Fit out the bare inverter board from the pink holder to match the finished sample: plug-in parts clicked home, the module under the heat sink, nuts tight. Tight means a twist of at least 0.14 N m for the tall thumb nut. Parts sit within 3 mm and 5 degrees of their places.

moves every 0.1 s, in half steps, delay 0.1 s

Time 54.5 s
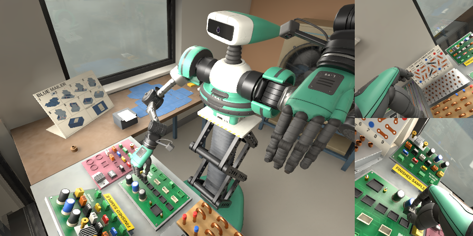C535 R465675391500600501427500432003t515533624i516559626m507544569r491541561l479540555e466639491 L551560320500600500572500569096t515512623i521394624m504394625r487393622l472396602e621575353

R581514437499502502500e541512426
R567526448
R545542466
R522542481
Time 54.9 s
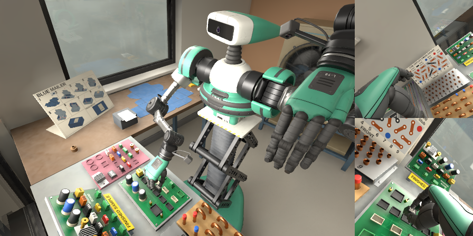C535 R482679377499600501426500432003t515533624i516559626m507544569r491541561l479540555e475642475 L551560319500600500572500569096t515512623i521394624m504394625r487393622l472396602e621575353

R508524495
hold
hold
hold
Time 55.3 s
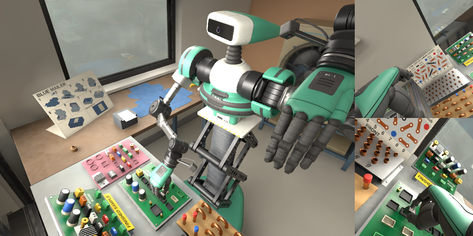C535 R484683376499600501427500432003t515533624i516559626m507544569r491541561l479540555e476643474 L551560320500600500572500569096t515512623i521394624m504394625r487393622l472396602e621575353

R500502500498500499500
R500504500496500499500
R500508500
R498512499
